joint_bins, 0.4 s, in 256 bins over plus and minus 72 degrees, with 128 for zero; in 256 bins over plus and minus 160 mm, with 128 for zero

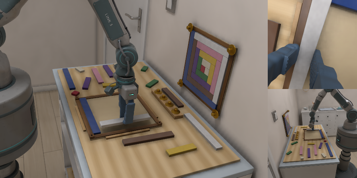R joints 24 39 113 -8 26 -17, 484 -219 855, 0 -7 -100, 1 100 -7, 26. Torso joints 200. Base. Camera 172 -997 1446, 35 80 -49, 93 -37 6

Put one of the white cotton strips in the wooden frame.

128 129 128 127 126 129 61 128 128 128 128
